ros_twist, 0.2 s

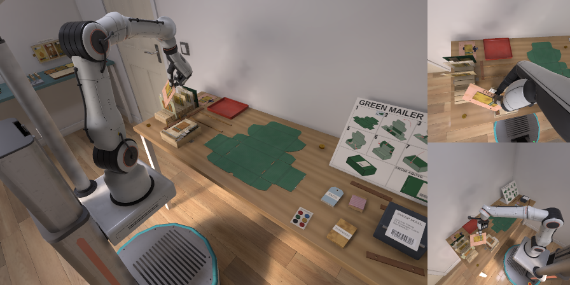R 539 256 275, -25 50 -83, 72 -48 -50, 0, tips 21 59 176, 23 75 178, 9 64 89, -14 60 80, -31 60 72. Base. Camera -144 -701 749, 55 58 -60, 66 -74 -10

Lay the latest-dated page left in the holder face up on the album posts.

twist: {linear: {x: -0.057, y: -0.126, z: -0.043}, angular: {x: 0.32, y: 0.34, z: -0.52}}
gripper: {position: 0.000}
thumb: {thumb_x: 0.008, thumb_y: 0.004, thumb_z: -0.001}
index: {index_x: 0.000, index_y: 0.000, index_z: 0.000}
middle: {middle_x: 0.000, middle_y: 0.000, middle_z: 0.000}
ring: {ring_x: 0.003, ring_y: 0.007, ring_z: -0.008}
little: {little_x: 0.000, little_y: 0.000, little_z: 0.000}
cmd_vel: {linear: {x: 0.000, y: 0.000}, angular: {z: 0.00}}
